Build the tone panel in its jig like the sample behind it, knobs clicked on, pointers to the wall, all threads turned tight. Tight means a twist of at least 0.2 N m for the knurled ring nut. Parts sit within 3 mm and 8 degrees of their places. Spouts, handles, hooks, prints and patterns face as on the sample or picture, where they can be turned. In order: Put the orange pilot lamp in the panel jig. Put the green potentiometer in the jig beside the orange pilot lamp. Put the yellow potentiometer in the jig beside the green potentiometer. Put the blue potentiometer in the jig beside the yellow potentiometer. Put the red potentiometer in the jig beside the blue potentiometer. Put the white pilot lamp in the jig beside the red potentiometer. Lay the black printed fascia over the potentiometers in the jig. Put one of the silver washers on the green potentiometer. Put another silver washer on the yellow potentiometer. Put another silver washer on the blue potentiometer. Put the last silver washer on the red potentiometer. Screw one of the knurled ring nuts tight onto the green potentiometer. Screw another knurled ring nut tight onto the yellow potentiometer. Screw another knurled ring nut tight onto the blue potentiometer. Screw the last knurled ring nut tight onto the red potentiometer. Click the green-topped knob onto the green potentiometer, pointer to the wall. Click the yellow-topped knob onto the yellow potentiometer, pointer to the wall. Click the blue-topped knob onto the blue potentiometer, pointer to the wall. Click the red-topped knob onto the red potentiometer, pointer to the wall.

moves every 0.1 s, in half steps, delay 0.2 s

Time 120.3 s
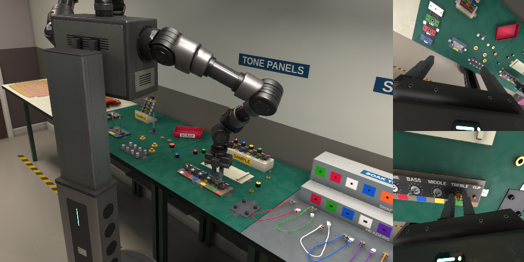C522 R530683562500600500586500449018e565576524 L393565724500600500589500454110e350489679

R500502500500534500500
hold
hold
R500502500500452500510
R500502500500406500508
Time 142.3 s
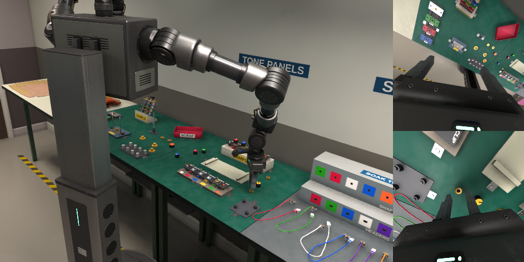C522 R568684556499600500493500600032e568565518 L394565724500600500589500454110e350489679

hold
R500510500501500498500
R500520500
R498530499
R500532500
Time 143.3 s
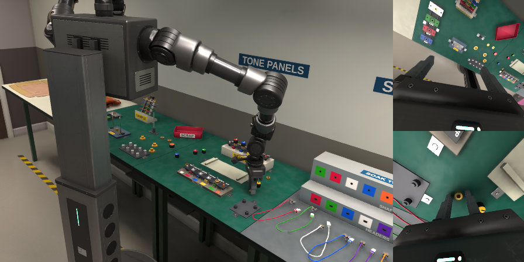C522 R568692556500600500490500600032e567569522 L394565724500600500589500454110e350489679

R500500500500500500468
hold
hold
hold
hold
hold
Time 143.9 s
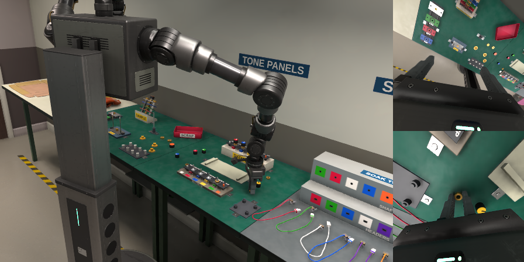C522 R568692556500600500490500600019e567570522 L394565724500600500589500454110e350489679

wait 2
R500492500
R497482500500498500500
R490468503500492500500
R481460505500482500500
R463456512500454500500
R445456519500426500500
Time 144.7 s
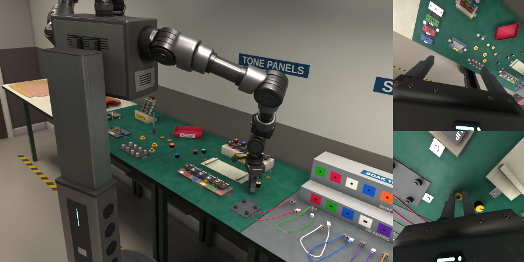C522 R567689556500600500488500599018e568567521 L394565724500600500589500454110e350489679

R430460522500402500500
R425464526500390500500
R421470525497386500500
R419472526497382500500e506506535
R419474526500384500500
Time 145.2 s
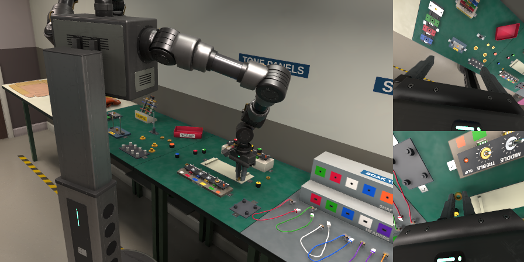C522 R553678561500600501429500570018e569563520 L393565724500600500589500454110e350489679

R421474528500384500500
R422478526499384502500
R429484524499384502500
R440492519500386500500e496522555
R451500515500386500500e495520552
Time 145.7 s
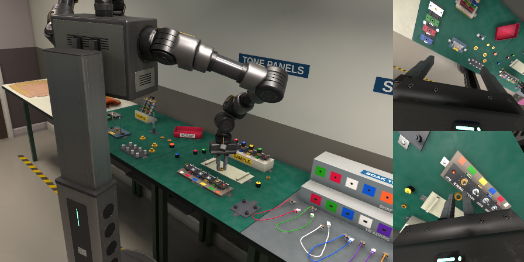C522 R533671568500600500403500474018e569567530 L393565724500600500589500454110e350489679

R469506511500392500500
R481508505499398502500
R492508501499424502500
R497506500500452500500
R498504499500476500500
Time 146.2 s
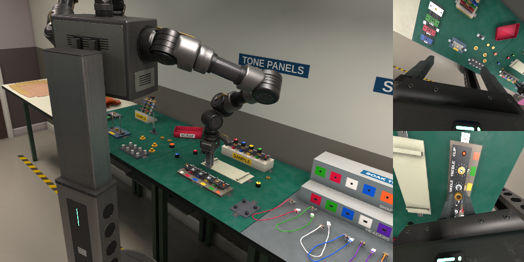C522 R522671571500600500467500406018e568572541 L393565724500600500589500454110e350489679

hold
hold
hold
R500500500
hold
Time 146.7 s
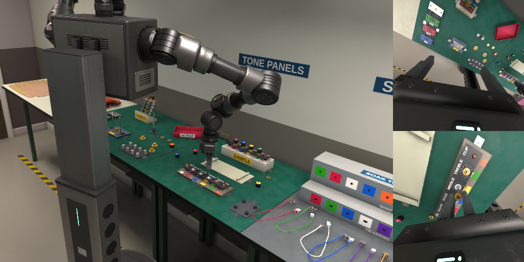C522 R521672571500600500489500401018e568572541 L393565724500600500589500454110e350489679

hold
R502512501
R502526501
R502534501
R500536500
R500532500
R500526500
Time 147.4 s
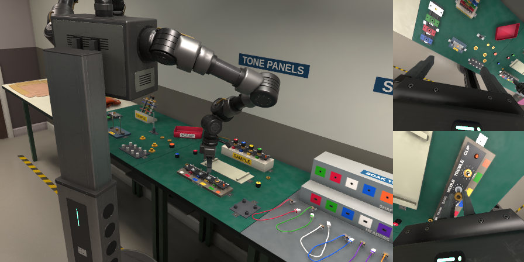C522 R522677571500600500489500401018e567574541 L393565724500600500589500454110e350489679

R500520500
R500516500
R500510500
R500508500
hold
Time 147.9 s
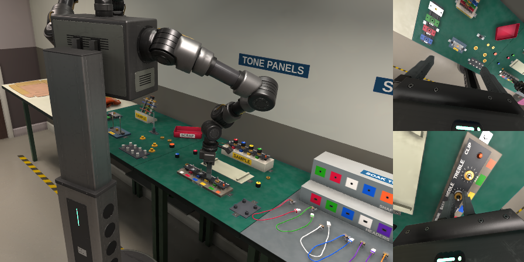C522 R522683571500600500489500401018e566578541 L393565724500600500589500454110e350489679

hold
hold
R500504500500550500500
R500504500501600498500e498506493
R500504500501626498500
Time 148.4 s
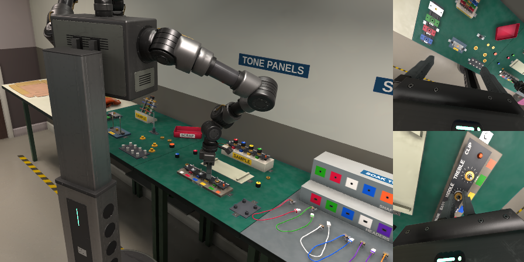C522 R522683571500600500487500401018e566578541 L393565724500600500589500454110e350489679

R500504500502626501500
R500504500502630501500
R500504500500630500500
R500504500500628500500
R500504500500628500500e496506492
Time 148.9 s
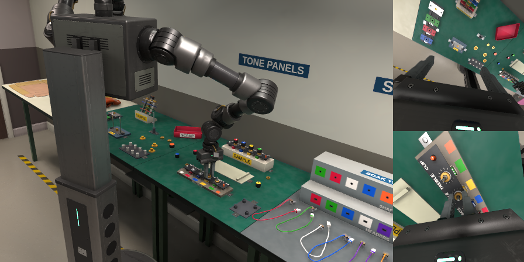C522 R522683571500600500406500465018e565580538 L393565724500600500589500454110e350489679

R500504500501628498500
R500504500500628500500
R500504500500628500500
R500504500500628500500
R498504499500630500500
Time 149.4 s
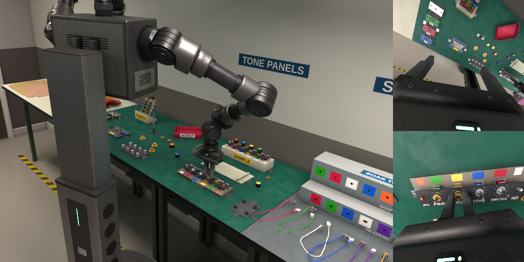C522 R522684571500600500428500569018e564582536 L393565724500600500589500454110e350489679

R500504500500628500500e498506493
R498504499500630500500
R498504499500630500500
R498502499500628500500
R500502500502628501500
